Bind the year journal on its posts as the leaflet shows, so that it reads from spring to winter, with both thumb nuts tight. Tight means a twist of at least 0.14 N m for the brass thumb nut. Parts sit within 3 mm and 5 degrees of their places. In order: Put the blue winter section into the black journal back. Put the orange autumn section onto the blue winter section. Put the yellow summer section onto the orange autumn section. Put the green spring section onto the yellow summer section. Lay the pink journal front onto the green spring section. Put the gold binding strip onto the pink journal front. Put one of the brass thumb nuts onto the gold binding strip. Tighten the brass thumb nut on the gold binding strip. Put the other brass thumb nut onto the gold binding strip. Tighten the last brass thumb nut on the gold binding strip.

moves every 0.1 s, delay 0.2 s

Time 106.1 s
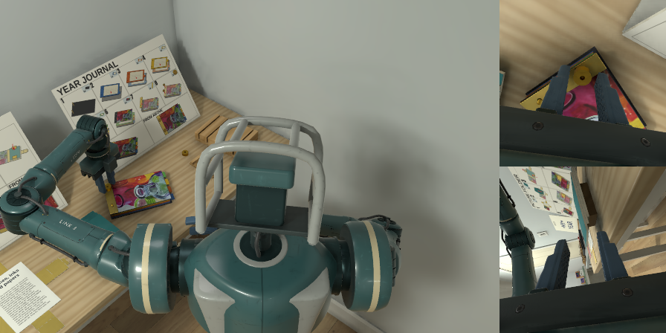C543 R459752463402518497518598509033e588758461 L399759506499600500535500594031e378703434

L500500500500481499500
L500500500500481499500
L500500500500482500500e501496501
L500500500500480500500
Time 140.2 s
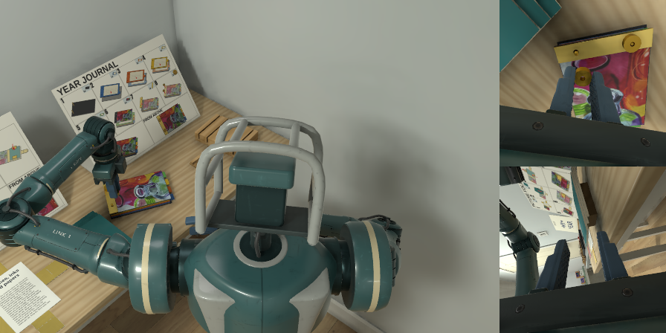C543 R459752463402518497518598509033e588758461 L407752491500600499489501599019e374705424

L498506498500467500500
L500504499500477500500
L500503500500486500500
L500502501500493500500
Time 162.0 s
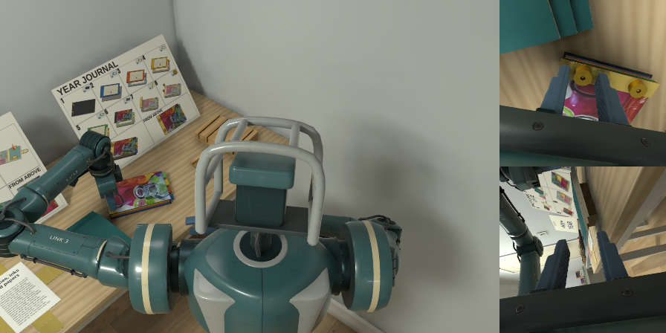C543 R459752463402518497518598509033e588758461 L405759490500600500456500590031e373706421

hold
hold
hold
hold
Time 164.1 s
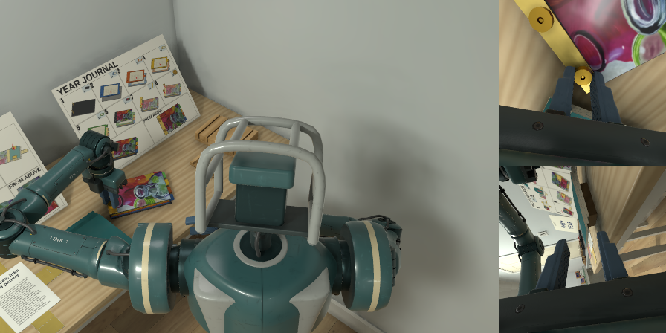C543 R459752463402518497518598509033e588758461 L405759490500600500581500442020e373708421

L500501500500554500500
L500501500500554500500
L500501500500555500500
L500501500500555500500
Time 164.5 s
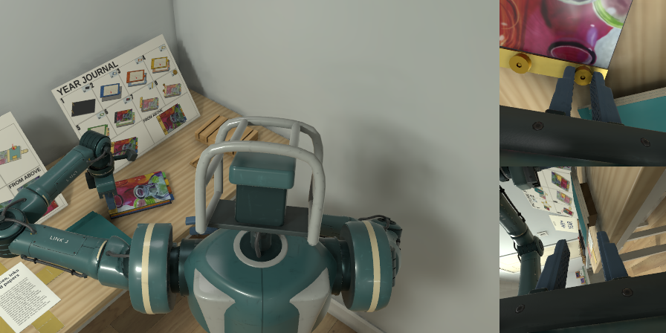C543 R459752463402518497518598509033e588758461 L405759490500600500516500401020e373707421

L500501500500554500500
L500501500500554500500
L500501500500555500500e500498498
L500501500500554500500
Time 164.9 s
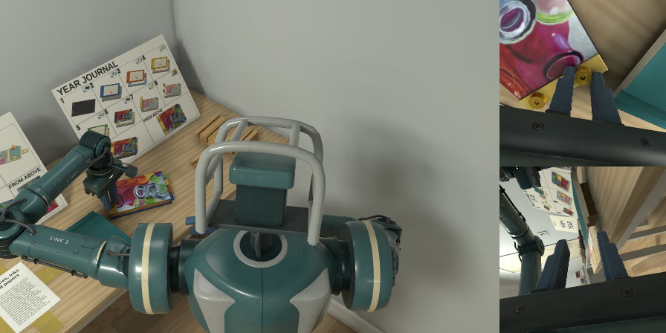C543 R459752463402518497518598509033e588758461 L405759490500600500441500419020e373708421

L500501500500554500500
L500501500500554500500
L500501500500555500500
L500501500500547500511
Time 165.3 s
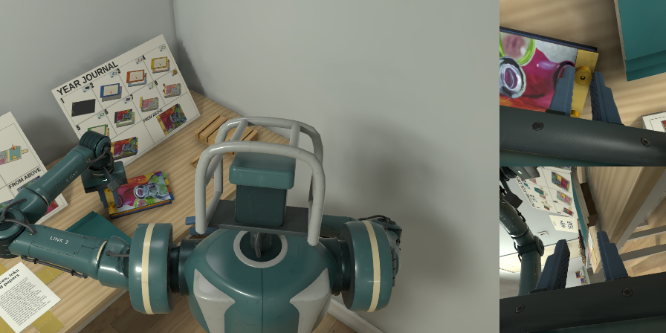C543 R459752463402518497518598509033e588758461 L405759490500600500400500495020e373708421

L500501500500510500500
L500500500500471500500e500497498
L500499500500450500500
L500499500500446500500
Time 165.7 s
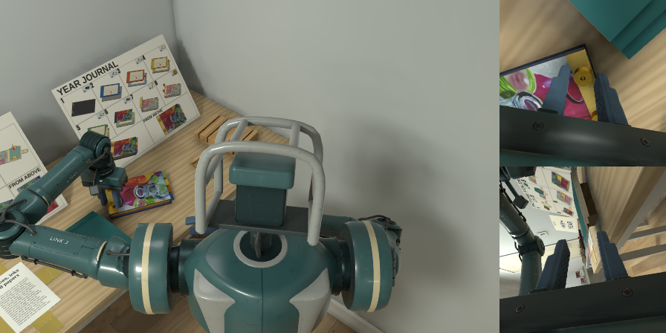C543 R459752463402518497518598509033e588758461 L405759490500600500400500503031e373708421

L500500500500446500500
L499500500500445500500
L500500500500445500500
L500500500500446500500
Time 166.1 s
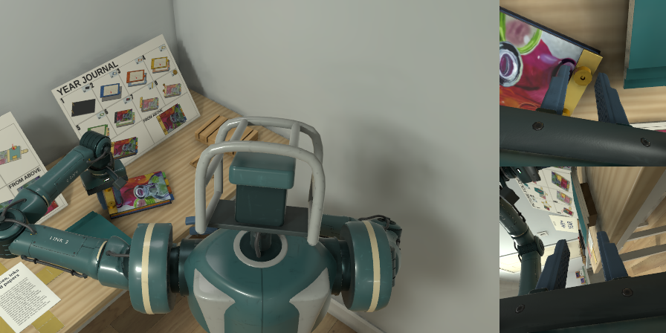C543 R459752463402518497518598509033e588758461 L405759490500600500427500431031e373708421

L500500500500446500500e501497501
L500500500500446500500
L500500501500446500500
L500500500500446500500
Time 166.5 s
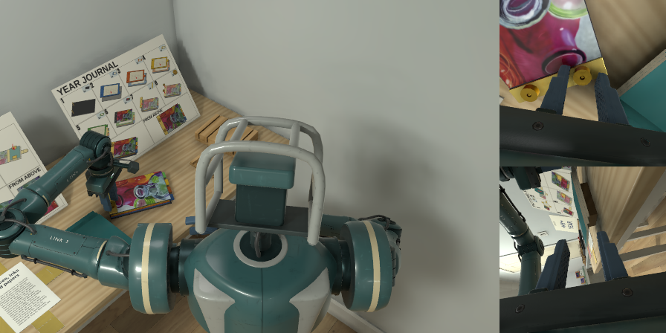C543 R459752463402518497518598509033e588758461 L405759490500600500497500400031e373707421

L500500500500446500500
L500500500500446500500
L500500500500446500500
L500500500500447500500e500497498
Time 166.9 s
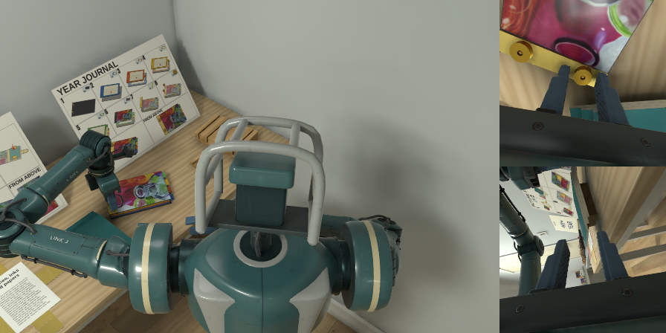C543 R459752463402518497518598509033e588758461 L405759490500600499569500428031e373708422

L500500500500446500500
L500500500500446500500
L500500500500446500500
L500500500500450500500
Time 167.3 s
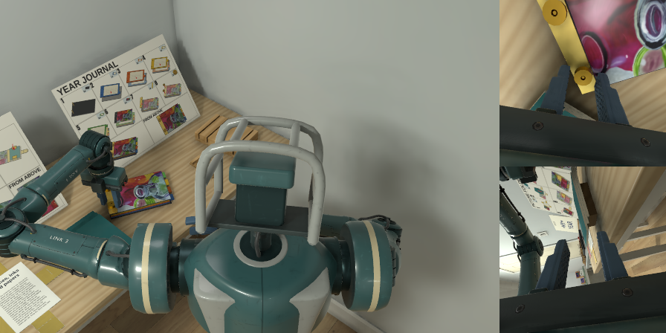C543 R459752463402518497518598509033e588758461 L405759490500600500600500497031e373707422

L500500500500467500500
hold
L500500500500498500500
L500500500500500500469
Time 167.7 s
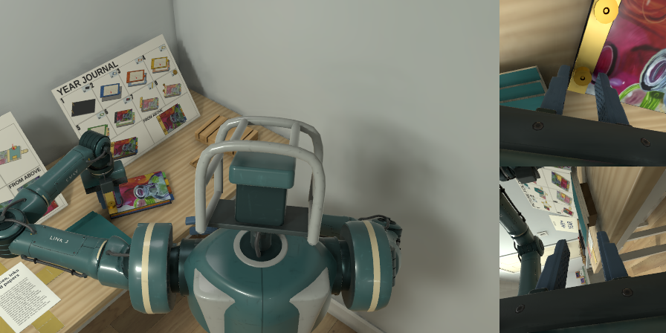C543 R459752463402518497518598509033e588758461 L405759490500600500590500544031e373707421

hold
hold
hold
L500500500500504500500
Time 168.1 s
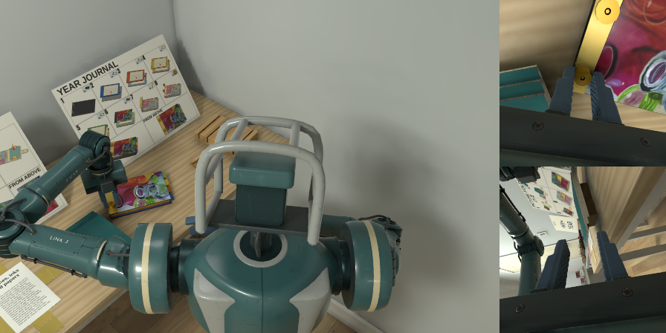C543 R459752463402518497518598509033e588758461 L405759490500600500590500544020e373707421

L500501500500522500500
L500501500500542500500
L500502500500553500500
L500502500500556500500e500498498
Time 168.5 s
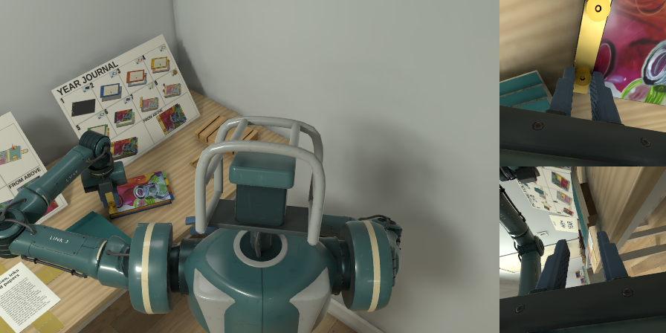C543 R459752463402518497518598509033e588758461 L405759490500600500600500505019e373708422

L500502500500556500500
L500502500500555500500
L499502500500555500500
L499502500500552500500
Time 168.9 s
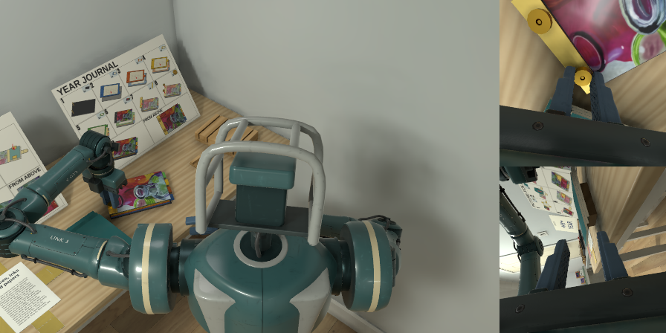C543 R459752463402518497518598509033e588758461 L405759490500600500580500440019e373707422

L499502500500532500500
L499502500500513500500
hold
hold
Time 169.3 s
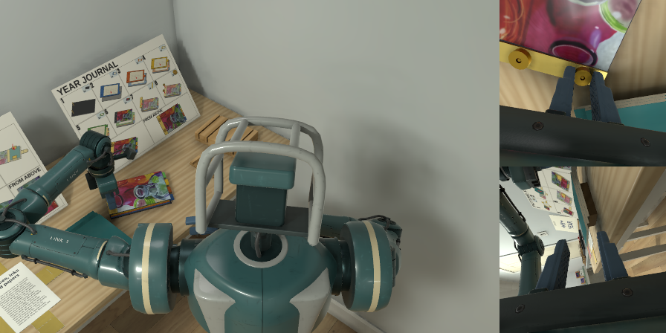C543 R459752463402518497518598509033e588758461 L405759490500600500541500409019e373708422

L499502500500511500500
L499502500500522500500
L499502500500528500500
L499502500500529500500e500497498
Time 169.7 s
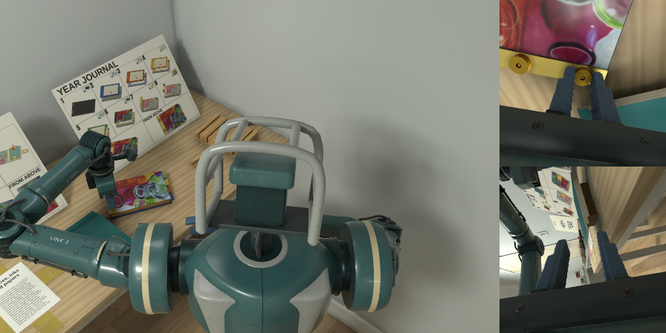C543 R459752463402518497518598509033e588758461 L405759490500600500526500403019e373708421

L499502500500529500500
L499502500500528500500
L500502500500528500500
L500502500500529500500
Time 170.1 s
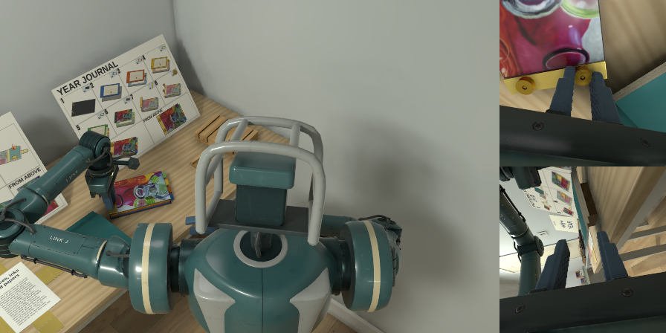C543 R459752463402518497518598509033e588758461 L405759490500600500484500401019e373707421

L500502500500529500500
L500502500500528500500
L500502500500529500500
L500502500500529500500
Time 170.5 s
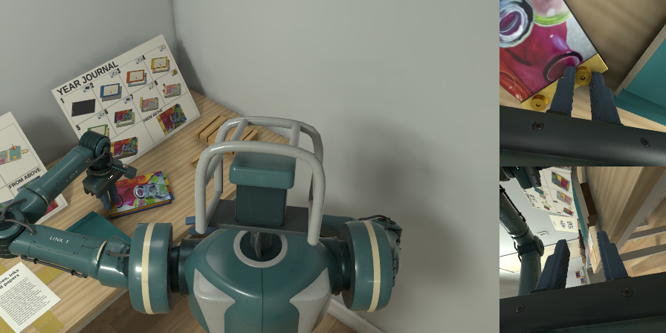C543 R459752463402518497518598509033e588758461 L405759490500600500446500416019e373707421

L500502500500529500500
L500502500500528500500
L500502500500528500500
L500502500500529500500
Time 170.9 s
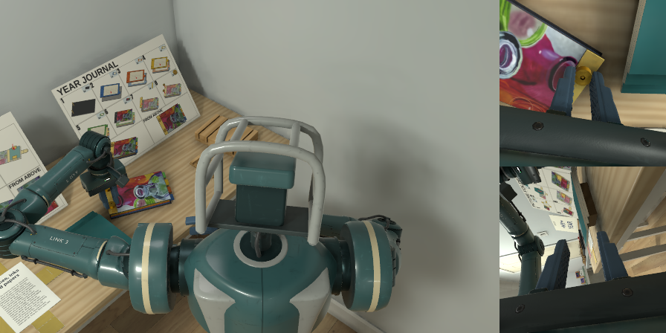C543 R459752463402518497518598509033e588758461 L405759490500600500416500445019e373708421

L500502500500529500500
L500502500500529500500e500498498
L500502500500529500500
L500502500500527500500
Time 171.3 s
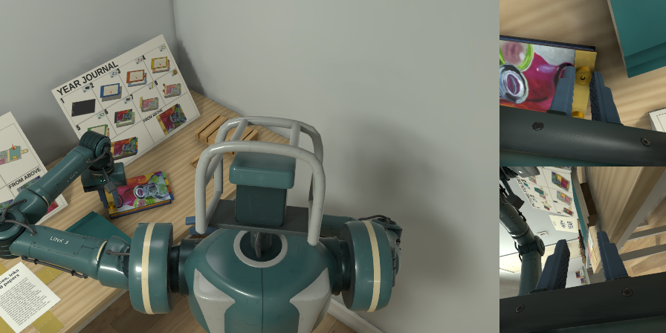C543 R459752463402518497518598509033e588758461 L405759490500600500401500484019e373708421

L500502500500517500500
L500502500500507500500
hold
hold
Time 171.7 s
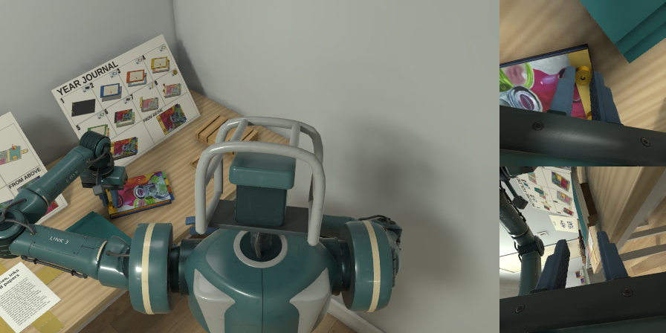C543 R459752463402518497518598509033e588758461 L405759490500600500401500510019e373708421

L500500500
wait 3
L500500500500500500510
L500500500500500500508
hold
hold
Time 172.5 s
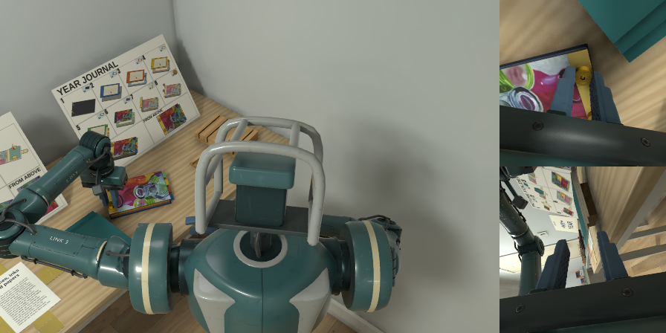C543 R459752463402518497518598509033e588758461 L405759490500600500401500511025e373708421

L500500500500498500500
L500501500500482500500
L500501500500462500500
L500501500500449500500
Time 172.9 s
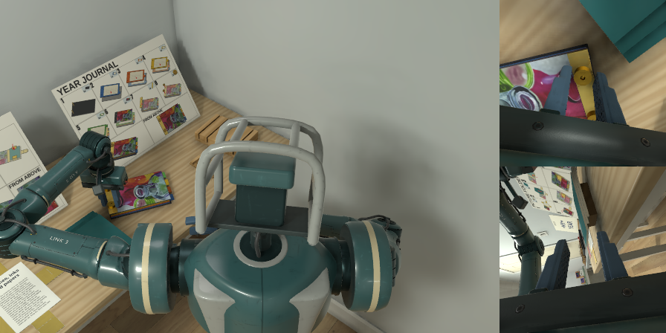C543 R459752463402518497518598509033e588758461 L405760490500600500400500501027e373708421

L500500500500447500500
L500500500500463500500
hold
hold
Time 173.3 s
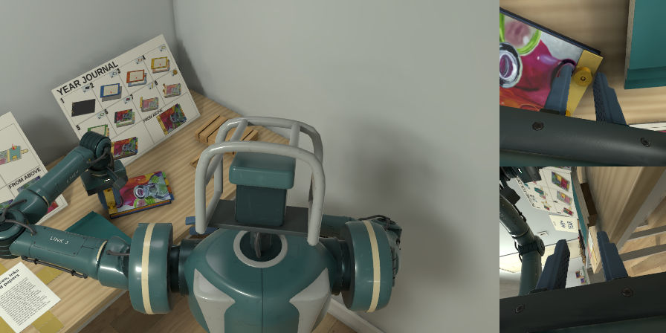C543 R459752463402518497518598509033e588758461 L405760490500600500421500439027e373708421

L500500500500500500473
hold
hold
hold
